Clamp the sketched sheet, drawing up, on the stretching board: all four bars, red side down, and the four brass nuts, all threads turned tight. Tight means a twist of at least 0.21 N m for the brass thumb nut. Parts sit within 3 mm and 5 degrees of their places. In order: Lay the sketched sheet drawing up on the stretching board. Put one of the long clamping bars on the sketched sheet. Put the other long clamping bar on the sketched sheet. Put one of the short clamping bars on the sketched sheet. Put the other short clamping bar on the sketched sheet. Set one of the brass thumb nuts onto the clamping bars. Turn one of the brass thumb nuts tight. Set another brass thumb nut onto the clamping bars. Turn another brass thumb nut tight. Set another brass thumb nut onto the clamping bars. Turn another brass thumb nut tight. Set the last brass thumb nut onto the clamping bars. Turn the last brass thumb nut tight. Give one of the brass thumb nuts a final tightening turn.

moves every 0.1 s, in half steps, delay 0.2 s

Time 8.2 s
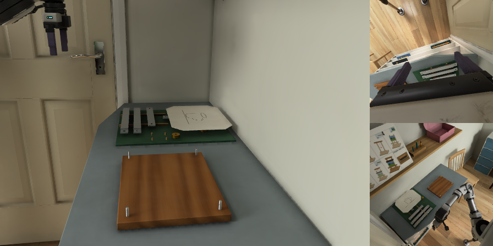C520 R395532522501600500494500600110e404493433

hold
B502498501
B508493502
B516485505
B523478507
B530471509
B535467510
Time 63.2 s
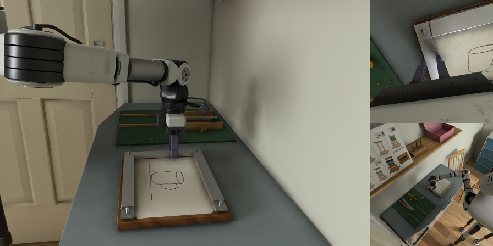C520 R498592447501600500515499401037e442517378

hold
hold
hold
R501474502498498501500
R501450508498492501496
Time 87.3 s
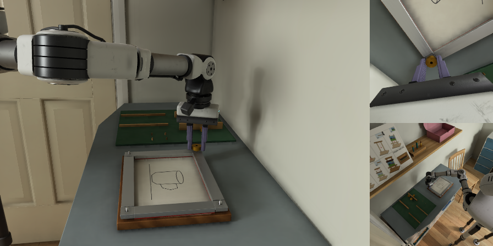C520 R514588449501600500406500533030e450517386

R501500502500388500500
R500498500502382499500
R500496500502380499500
R500496500500380500500e500508500
R500498500500380500500
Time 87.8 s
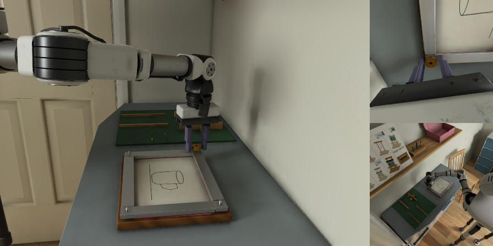C520 R514588449500600500415500447036e450518386

R500498500502380499500
R500498500502380499500
R500500500500380500500
R501500502500380500500
R500500500503380501500
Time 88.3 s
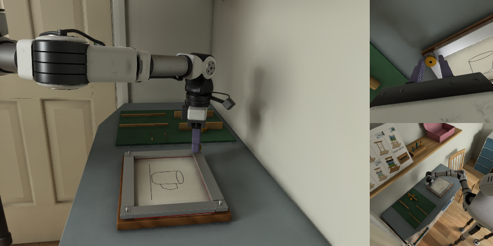C520 R514588449500600499511499401036e450520386

R500500500503380501500
R500500500502380499500
R500500500502380499500
R500500500500380500500
R500500500500380500500
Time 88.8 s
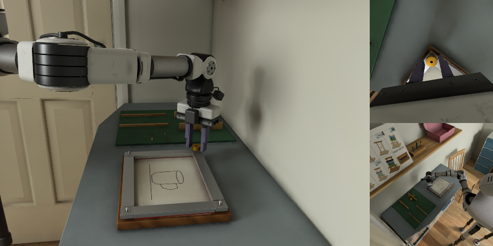C520 R514588449500600500594500467036e450521386

R500500500502380499500
R499500498502380499500
R500500500500380500481
R500500500500380500500
R500500500502388499500
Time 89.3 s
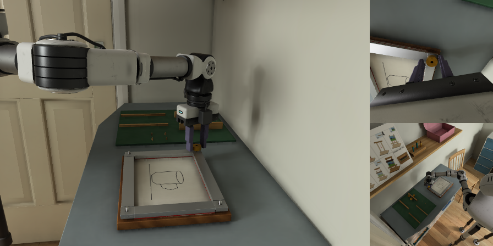C520 R514588449500600500570500571036e450521386

R500500500502430499500
hold
R499500498500496500500
hold
hold
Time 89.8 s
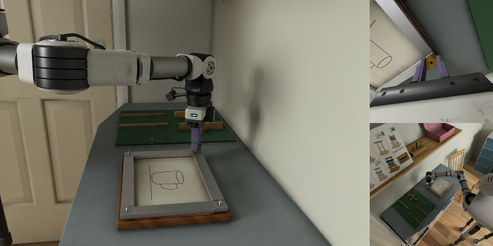C520 R514588449500600500524500597025e450522386

hold
R499500498498546501500
R499500498498592501500
R499502498498610501500e500504500
R499502498498612501500
R499502498498612501500
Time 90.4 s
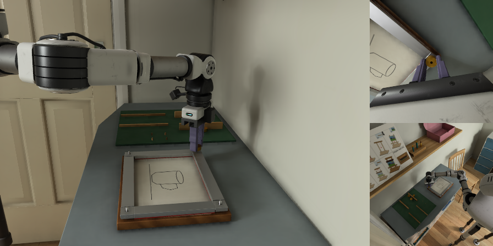C520 R514588449500600500562500578025e450522386

R499502498498612501500
R499502498499612503500
R499502496499612503500
R499502496499610503500e500500500
R497502497499610503500
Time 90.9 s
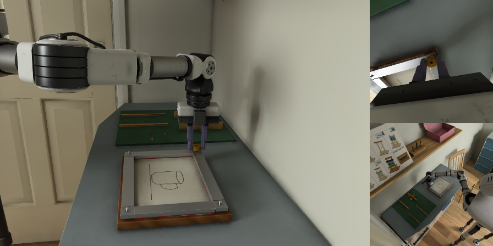C520 R515588449500600500599500486025e450521386

R497502497499612503500
R497502499499612503500e503498503
R497502499499612503500
R497502499499612503500
R497502499499612503500
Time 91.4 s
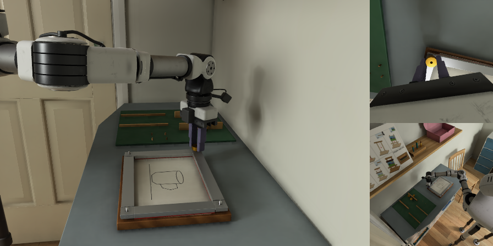C520 R515588449501600500540500408025e450520386

R497502499499610503500e500504500
R497502499499610503500
R497502499499612503500
R497502499499612503500
R497502499499612503500
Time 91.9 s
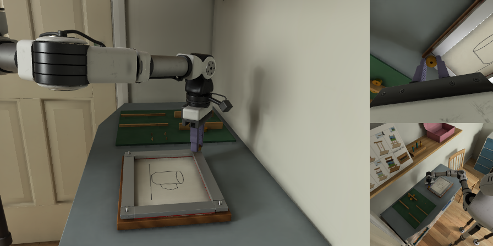C520 R515588449501600500442500419025e450520386

R497502499499610503500
R498502501499610503511
R498502501499610503500
R498502501499594503500
R498502501501514502500
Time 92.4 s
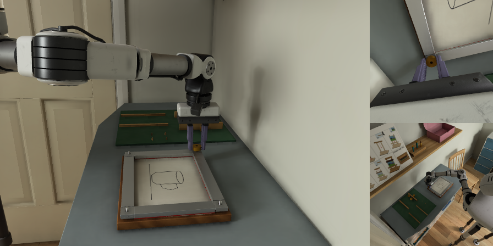C520 R515588449501600500400501509025e450517386

R500500500501428502500
R500500500500388500500
R500498500502380499500
R500498500502380499500e499510498
R502500499500380500500
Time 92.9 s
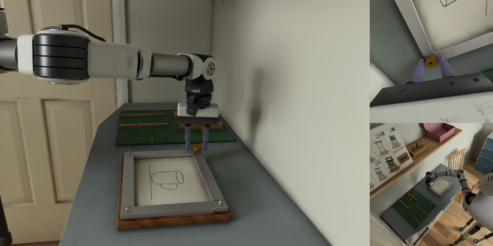C520 R514588449500600500402500478036e450518386

R500502500500380500500
R500500500503380501500
R500500500503380501500
R500500500502380499500
R500500500502380499500
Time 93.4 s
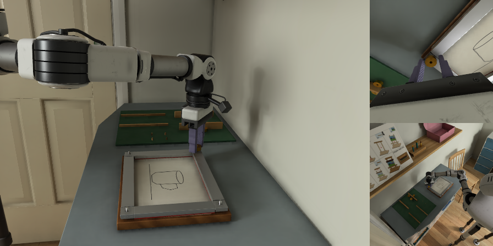C520 R514588449499600500477500403036e450520386

R500500500502380499500
R500500500502380499500
R500500500500380500500
R500500500500380500500
R500500500502380499500
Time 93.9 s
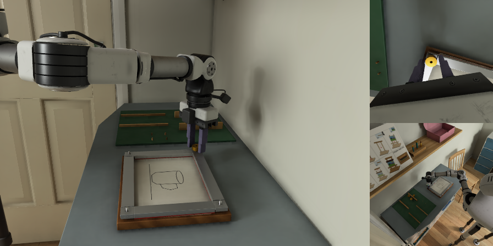C520 R514588449500600500578500438036e450521386

R500500500502380499500
R500500500502380499500
R500500500500380500500
R500500500500382500500e499512498
R500500500502380499500
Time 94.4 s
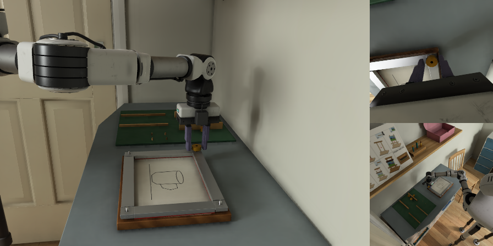C520 R514588449500600500590500543036e450521386

R500500500503380501481
R500500500500380500500
R501500502500388500500
R500500500500430500500
hold
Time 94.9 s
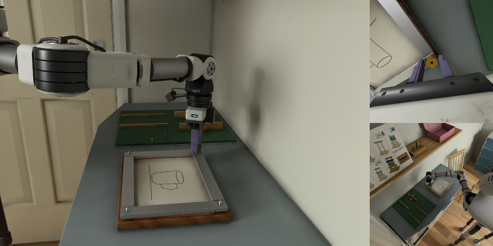C520 R514588449500600500501500600028e450522386

R500500500500496500500
hold
hold
hold
R500500500500550500500
R500500500500600500500
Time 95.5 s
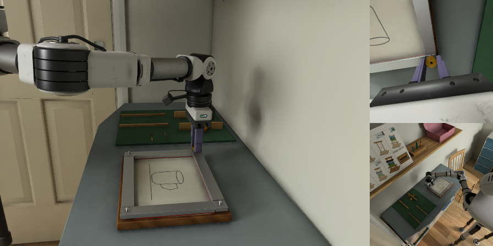C520 R514588449500600500480500598026e450522386

R500500500500618500500
R499500498498620501500
R499500498498620501500
R499500498498620501500
R499500498498620501500e500500500
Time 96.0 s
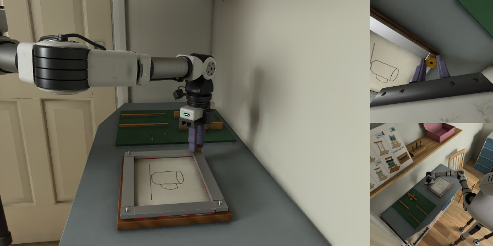C520 R514588449500600500574500567026e450521386

R499500498498620501500
R499500498498620501500
R499500496499620503500
R497500497499620503500e503500503
R497500497497620503500
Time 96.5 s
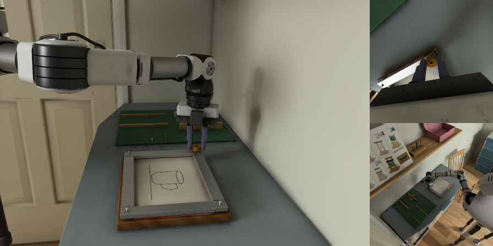C520 R515588449501600501593500463026e450521386

R498500501498620501500
R500500500498620501500
R500500500498620501500e500502500
R499500498498620501500
R499500498498620501500
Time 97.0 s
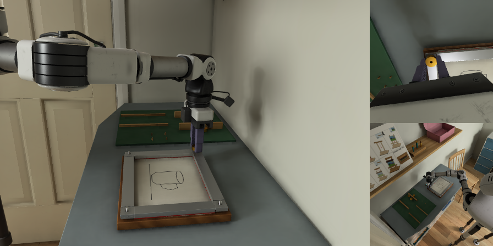C520 R514588449500600500506500400025e450521386

R499500498498620501500
R499500498498620501500
R499500498497620503500
R499500498497620503500
R499500498497622503511e501498502
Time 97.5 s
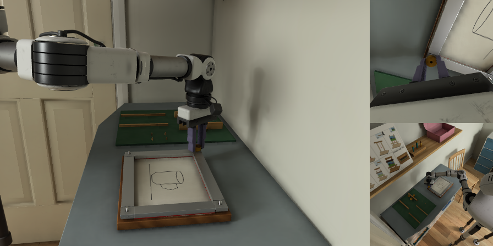C520 R515588449501600501413501451025e450520386

R499500496498622501500
R499500496499604503500
R497500499499520503500
R499502503498430501500
R501502502500388500500
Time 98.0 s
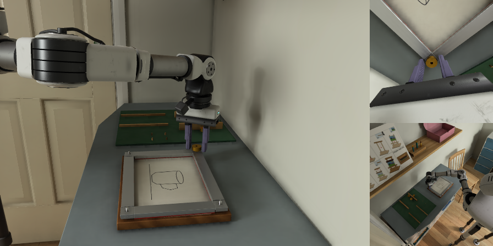C520 R514588449500600500405500530036e450519386

R500500500501380502500
R500500500502380499500
R500500500502380499500
R500500500502380499500
R500500500500380500500
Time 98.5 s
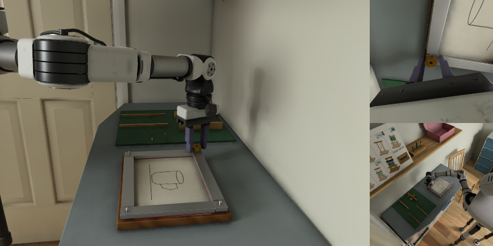C520 R514588449500600500429500430036e450520386

R500500500500380500500e499512498
R500500500502380499500
R500500500502380499500
R500502500500380500500
R500498500500380500500
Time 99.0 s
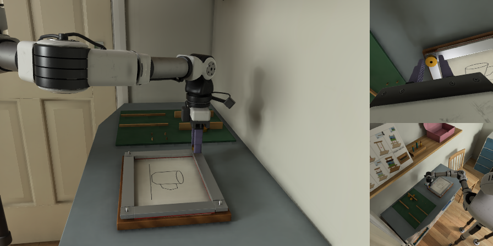C520 R514588449500600500533500405036e450521386

R500498500502380499500
R500500500502380499500
R500500500500380500500
R500500500500380500500e500508500
R500500500503380501500
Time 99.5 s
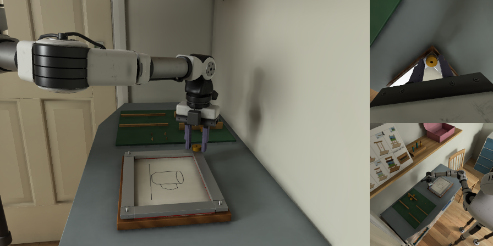C520 R514588449500600500599500489036e450521386

R500500500503380501500
R502498499500380500500
R500500500500380500500
R500502500502380499481
R500502500502380499500
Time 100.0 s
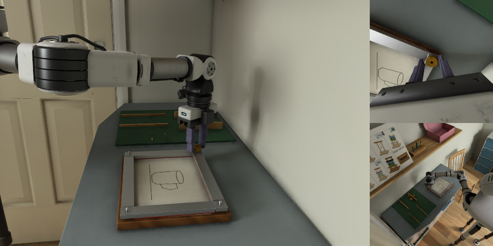C520 R514588449500600499553501585036e450522386

R500500500500388500500
R500498500500430500500
R500500500
R500500500500496500500
hold
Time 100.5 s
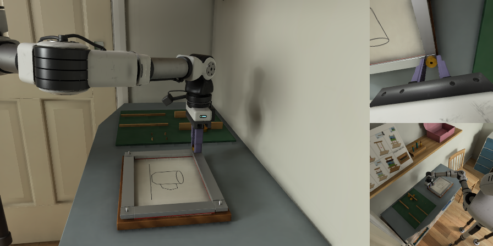C520 R514588449500600500480500598027e450522386

hold
hold
R500500500500546500500
R500500500498592501500
R500500500498610501500e500504500
R499500498498610501500
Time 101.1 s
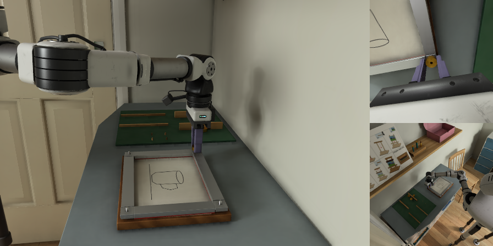C520 R514588449500600500503500600027e450522386

R499500498498610501500
R499500498498612501500
R499500498498612501500
R499500498498610501500
R499500498496610501500
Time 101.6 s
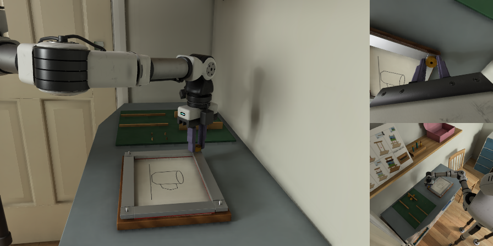C520 R514588449500600501587500548027e450522386

R499500498497612503500
R499500496499612503500e500502500
R497500497498610501500
R497500497498610501500
R497500499499612503500
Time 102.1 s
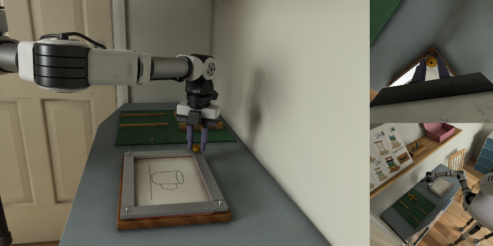C520 R515588449500600500586500449027e450521386

R497500499499612503500
R497500499498610501500
R497500499498610501500
R497502499498612501500
R497502499499612503500e500506500
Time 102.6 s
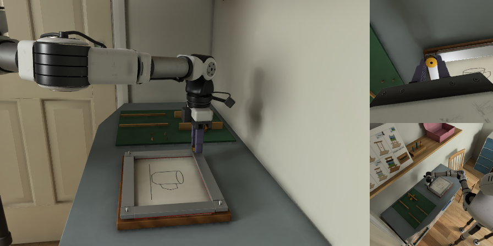C520 R515588449500600500500500400027e450520386

R497502499499610503500
R497502499499610503500
R497502499498610501500
R498502501496610501500e503502503
R498502501499612503510
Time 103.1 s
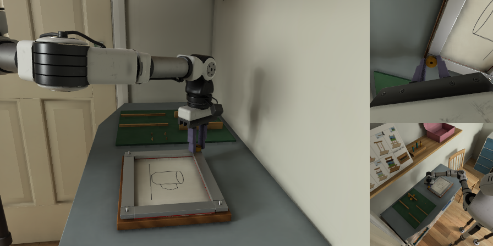C520 R515588449501600501414501449026e450520386

R498502501499612503509
R498502501499594503500
R498502501501514502500
R498502501501430502500
R500500500500388500500
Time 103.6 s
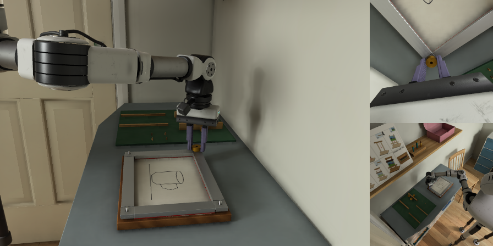C520 R514589449500600500407500536032e450520386

R500498500502380499500
R500498500502380499500
R500500500500380500500
R500500500500380500500e500510500
R500500500503380501500
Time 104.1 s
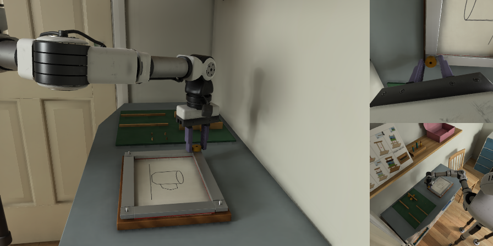C520 R514589449500600500421500438036e450520386

R500500500503380501500
R500498500502380499500
R500500500500380500500
R500502500500380500500
R500502500502380499500
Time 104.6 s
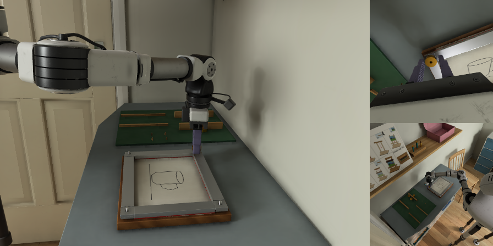C520 R514588449500600500522500402036e450521386

R500500500502380499500
R500498500502380499500
R500500500502380499500
R500500500502380499500
R500500500500380500500
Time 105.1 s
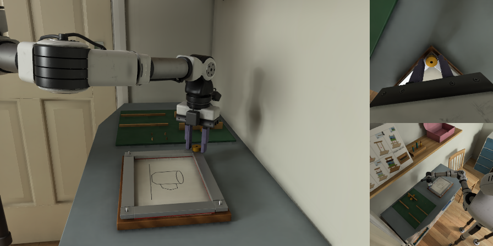C520 R514589449500600500597500478036e450521386

R500500500500380500500
R500500500500380500481
R500500500503380501500
R500500500503388501500e502510499
R500500500500430500500
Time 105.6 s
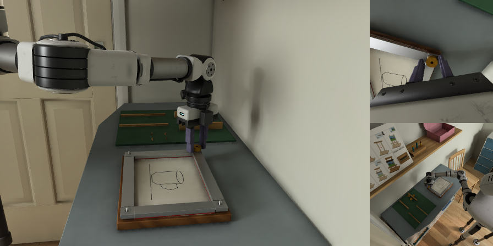C520 R514589449500600500562500578035e450521386

hold
hold
R500500500500500500500
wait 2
R499500498500550500500
R499500498498600501500
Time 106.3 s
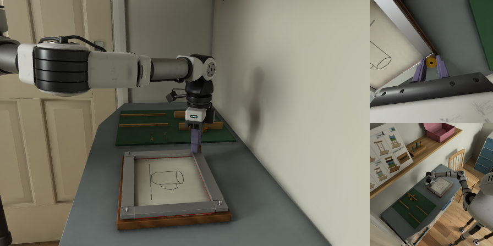C520 R514589449500600500525500597025e450522386

R499500498498618501500
R499500498498620501500
R499500498498620501500
R499502498496618501500
R499502498496618501500e500504500
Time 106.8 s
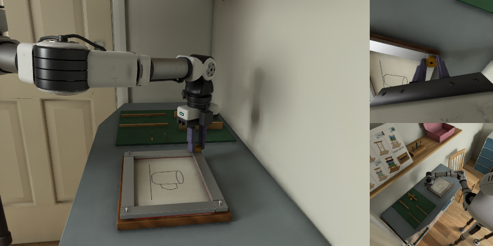C520 R514589449500600501592500539025e450522386

R499502498498620501500
R499502498499620503500
R497502499499620503500
R497502499499620503500
R497502499499618503500
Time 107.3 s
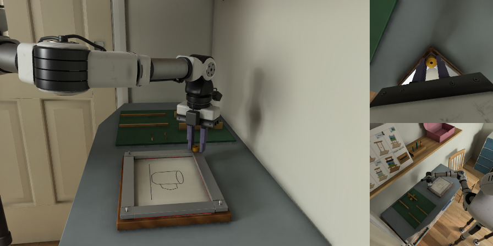C520 R515589449500600500576500435025e450522386

R497502499499618503500
R497502499499620503500
R497502499499620503500
R497502499499618503500e500504500
R497502499499618503500
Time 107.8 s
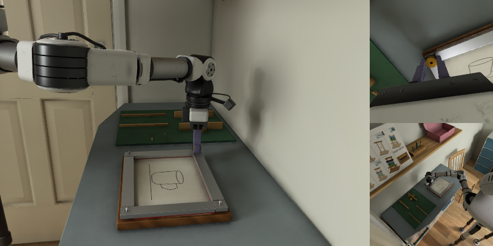C520 R515589449501600500475501403025e450521386

R498502501499620503500
R498502501499620503500
R498502501499618503511
R498502501499618503500
R498502501499604503500
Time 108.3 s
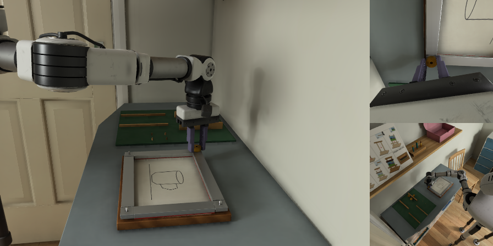C520 R515589449501600500402501480025e450520386

R498502501499522503500
R500500500501434502500
R500498500501394502500
R500498500501386502500
R500500500502384499500e499512498
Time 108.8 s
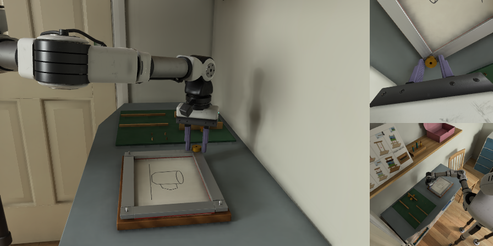C520 R514589449500600500400500499036e450520386

R502500499502384499500
R500500500502386499500
R500500500502386499500
R500500500502386499500
R500500500500384500500
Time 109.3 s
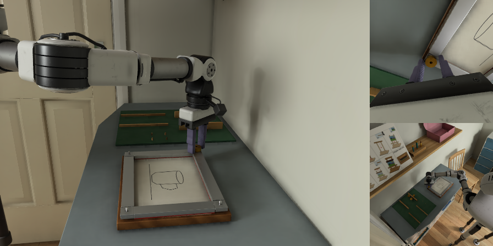C520 R514589449500600500454500411036e450521386

R500500500500384500500
R500500500502386499500
R500500500502386499500
R500500500502384499500e499510498
R500500500500384500500
